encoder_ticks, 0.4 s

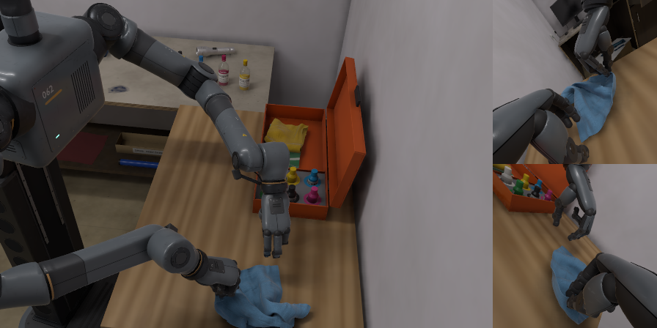R joints 27 59 -55 113 35 -46 35, 544 -153 60, 0 1 -100, 87 49 0, 0, tips 15 40 124, 24 52 125, 6 46 124, -14 43 56. L joints 46 31 -53 84 64 -53 -15, 615 -1 79, 1 -2 -100, -44 90 -2, 40, tips 17 -19 123, 26 -75 125, 6 -75 125, -13 -40 67. Torso joints 708. Base. Camera 749 -743 1027, -19 71 -67, 95 30 4
2356,2715,1425,3331,2449,1521,2449,0,15,40,124,24,52,125,6,46,124,-14,43,56,2576,2398,1448,3008,2779,1439,1874,40,17,-19,123,26,-75,125,6,-75,125,-13,-40,67,708,0,0,2048

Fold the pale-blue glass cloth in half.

2356,2716,1426,3331,2449,1521,2449,0,18,59,117,23,39,120,6,40,120,-13,43,56,2600,2327,1431,2898,2808,1476,1797,40,17,-18,123,26,-75,125,6,-75,124,-13,-40,67,708,0,0,2048
